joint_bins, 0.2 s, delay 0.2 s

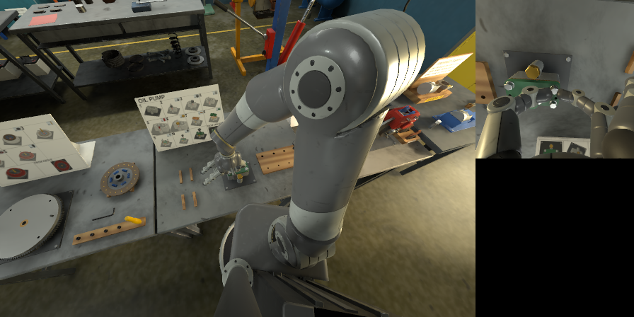R joints -26 16 19 135 -20 34 -70, 329 252 86, 0 0 -100, -41 91 0, 6, tips 0 -16 158, 30 124 157, 0 13 160, -30 124 157. Torso joints 759. Base. Head 8 60. Camera 6 166 792, 50 7 -87, 14 -99 0

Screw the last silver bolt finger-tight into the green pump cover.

127 128 126 128 129 128 134 0 128 132 126 128 122 133 128 123 125 128 122 133 128 128 128 128 128 128
